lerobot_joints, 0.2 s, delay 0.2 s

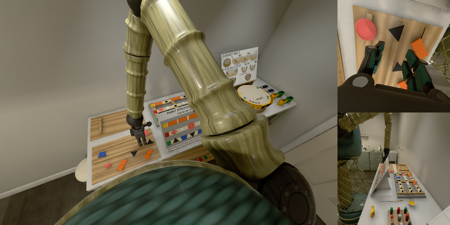R joints 124 -3 20 123 -84 -15 16, 540 -51 87, 0 0 -100, -99 16 0, 52. Torso joints 824. Base. Head -27 50. Camera 119 -35 818, 58 -29 -76, -45 -89 0
{"j1.pos": 123.7, "j2.pos": -3.0, "j3.pos": 19.7, "j4.pos": 123.4, "j5.pos": -83.7, "j6.pos": -14.5, "j7.pos": 16.4, "grip.pos": 46, "t1.pos": 824.0, "forward.pos": 0.0, "left.pos": 0.0, "turn_left.pos": 0.0, "pan.pos": -26.9, "tilt.pos": 49.8}

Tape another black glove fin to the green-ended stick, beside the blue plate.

{"j1.pos": 122.2, "j2.pos": -4.4, "j3.pos": 16.7, "j4.pos": 122.5, "j5.pos": -88.0, "j6.pos": -11.5, "j7.pos": 20.3, "grip.pos": 46, "t1.pos": 824.0, "forward.pos": 0.0, "left.pos": 0.0, "turn_left.pos": 0.0, "pan.pos": -26.9, "tilt.pos": 49.8}
